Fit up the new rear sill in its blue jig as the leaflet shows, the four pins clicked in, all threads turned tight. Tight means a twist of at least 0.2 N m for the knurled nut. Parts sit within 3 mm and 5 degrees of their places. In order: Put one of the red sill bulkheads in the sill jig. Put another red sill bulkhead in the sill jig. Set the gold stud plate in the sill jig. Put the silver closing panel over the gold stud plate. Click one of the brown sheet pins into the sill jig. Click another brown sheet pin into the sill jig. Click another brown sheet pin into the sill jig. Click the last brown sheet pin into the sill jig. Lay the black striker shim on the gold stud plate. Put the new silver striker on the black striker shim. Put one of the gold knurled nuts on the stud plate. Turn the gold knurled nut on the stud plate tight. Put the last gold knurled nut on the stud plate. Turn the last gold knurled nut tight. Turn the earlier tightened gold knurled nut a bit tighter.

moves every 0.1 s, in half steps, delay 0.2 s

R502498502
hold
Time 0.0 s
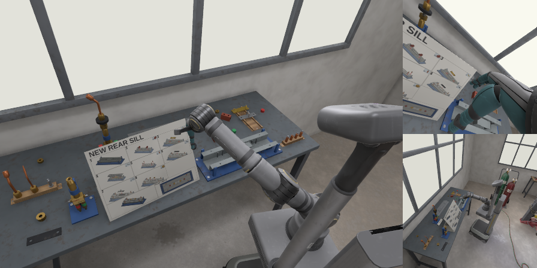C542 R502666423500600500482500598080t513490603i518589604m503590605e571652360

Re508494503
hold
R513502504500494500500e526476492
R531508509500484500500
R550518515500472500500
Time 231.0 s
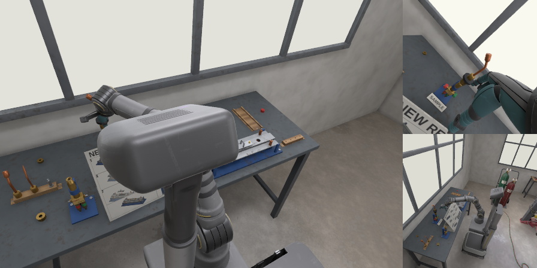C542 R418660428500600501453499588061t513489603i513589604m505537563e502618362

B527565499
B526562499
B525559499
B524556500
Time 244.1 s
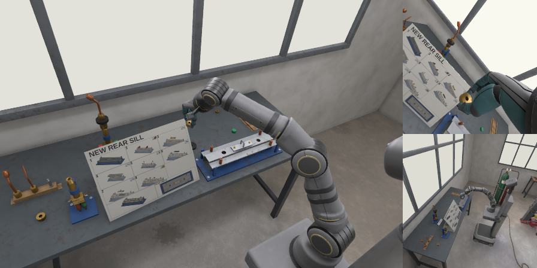C542 R503644419500600501445499584010t513524605i513555605m505538552e582622362

B481461500
B484466501
R499500502 B486471500
B489476500
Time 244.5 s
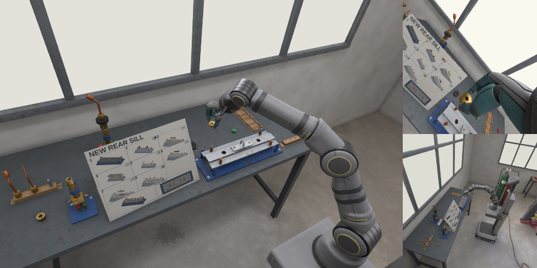C542 R523644420500600501445499584010t513524605i513555605m505538552e603622363

Rt500513496 B491481500
B494487500
B496493500
hold
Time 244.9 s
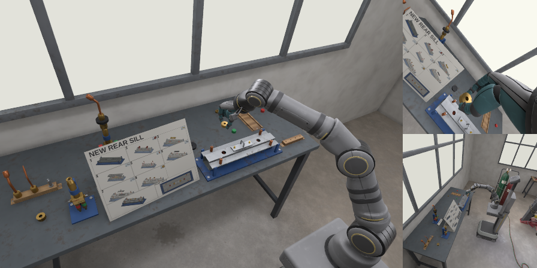C542 R533644420500600501445499583010t512524605i513555605m505538552e614622363

hold
hold
hold
hold
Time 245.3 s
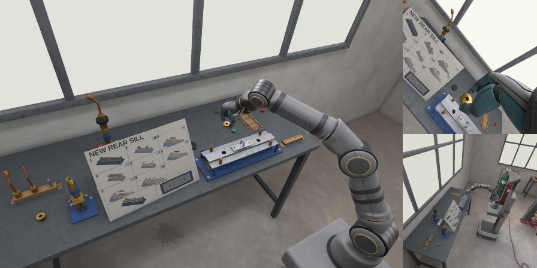C542 R534644420500600501445499583010t512524604i513555605m505538552e616622363

R502502501
R502512501e500514500
R502530501e500532500
R502548501e500548500
R502564501e503554499
R502566501e504556497
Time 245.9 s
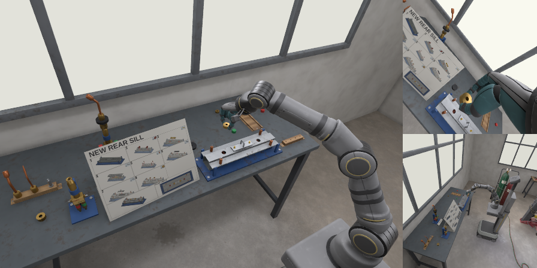C542 R534646420500600501445499584010t512524604i513555605m505538552e616623363

R502564501e503556499
R502558501e500556500
R502554501e499558502
R502540501e495558502
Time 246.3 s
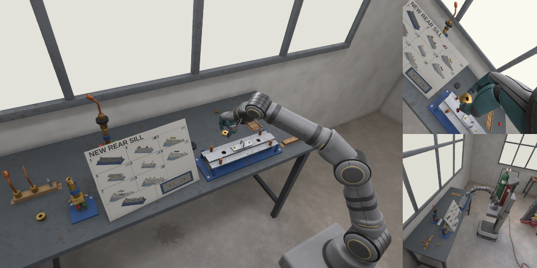C542 R534656420500600501445499584010t512524604i513555605m505538552e616632363

R502524501t503513497
hold
hold
hold
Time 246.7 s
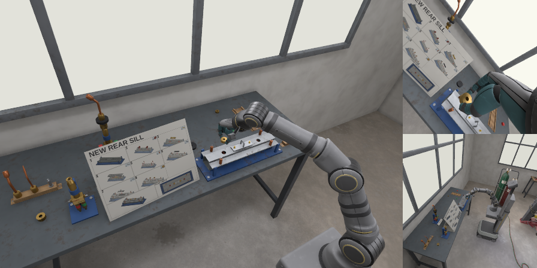C542 R534664420500600501445499583010t512524604i513555605m505538552e616641363

R513520522500502500500
R523540543
R537564568499504502500
R544578581499506502500t500513496
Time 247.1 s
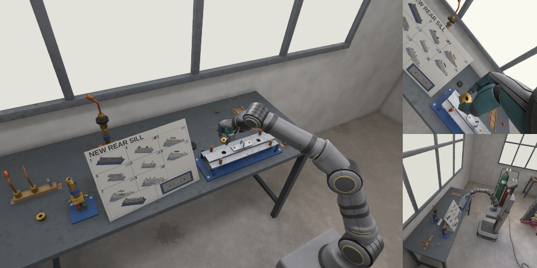C542 R534664421500600501445499584010t513524605i513555605m505538552e616642363

R548588590501506503500
R551592593502508501500
R552594596502508501500
R553594594
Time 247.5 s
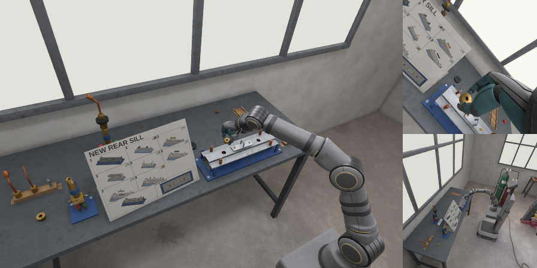C542 R540676432500600501447499585010t513524605i513555605m505538552e620641366

R551594593501506503500
R551592593501506503500
R548586587501506503500
R544580581499506502500
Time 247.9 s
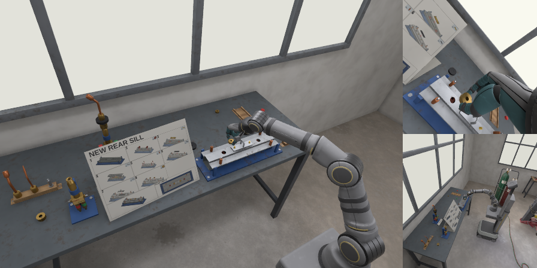C542 R548691447499600501450499587010t512524605i513555605m505538552e622644372

R539568569500506500500
R530560556
R521550538502504501500
R513540522
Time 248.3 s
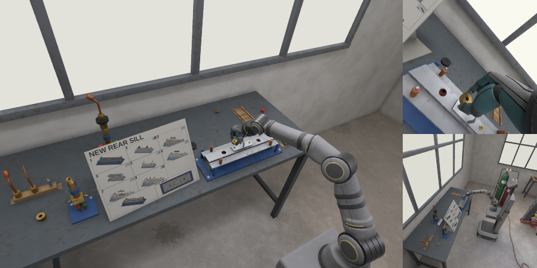C542 R555704460498600501453498588010t512524605i513555605m505538552e622650380

R506528510
hold
hold
hold
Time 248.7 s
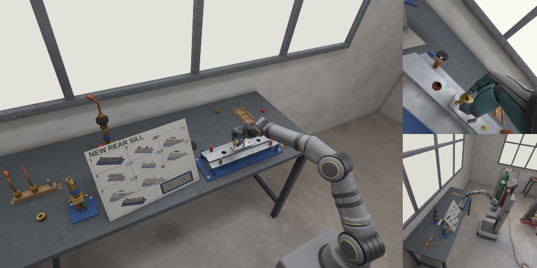C542 R558711465498600501455498589010t512524605i513555605m505538552e622653383

hold
R501500498
R499502497497500501500
R499504497495500502500
R501506498
R500506500
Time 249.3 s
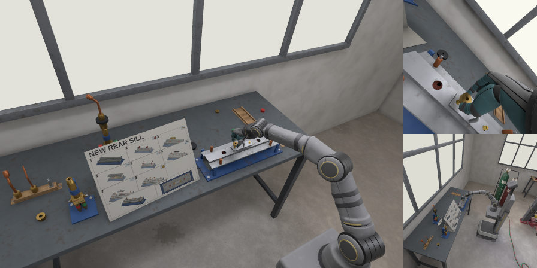C542 R557712465498600502455498589010t512524605i513555605m505538552e622653383

R502506501
R502506501
R502506501
hold
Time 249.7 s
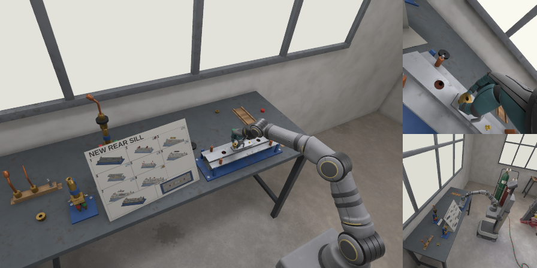C542 R557713465497600499455499589010t512524605i513555605m505538552e622654383

R500504500
R500504500
R500504500
R502504501
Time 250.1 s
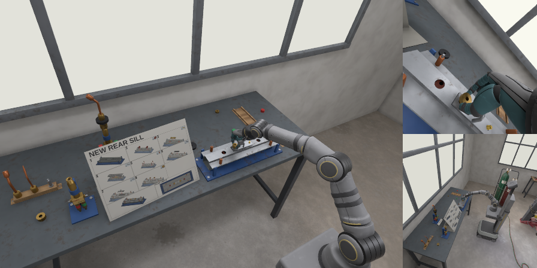C542 R557714465497600499455499589010t512524605i513555605m505538552e622654384

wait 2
Rt501508498i501492498
Rt500499500i500501500m500500501
Rt499495500i500505500m500500502
Rt496496500i504504500m500500503
Rt491499500i509501500
